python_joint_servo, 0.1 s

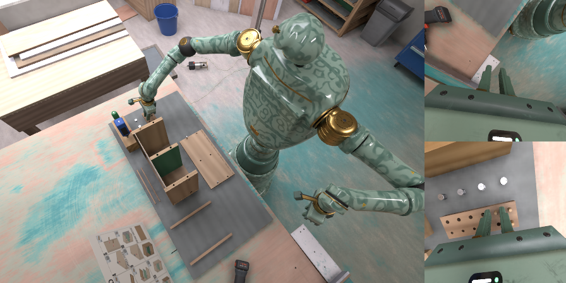R joints 60 55 -84 64 94 -55 27, 519 -468 50, 26 0 -97, -1 -100 0, 19. L joints 92 103 -81 139 134 -115 8, 250 407 321, 0 0 -100, -91 -41 0, 18. Torso joints 420. Base. Camera 651 315 1183, -28 -35 -89, -83 56 4
right.servo_j([1.047, 0.965, -1.471, 1.113, 1.632, -0.961, 0.467])
right.gripper.move(0.019)
left.servo_j([1.598, 1.801, -1.416, 2.426, 2.332, -2.013, 0.146])
left.gripper.move(0.018)
torso.move(0.420)
base.move(0.000, 0.000, 0.000)

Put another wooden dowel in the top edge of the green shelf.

right.servo_j([1.046, 0.965, -1.472, 1.115, 1.631, -0.960, 0.469])
right.gripper.move(0.000)
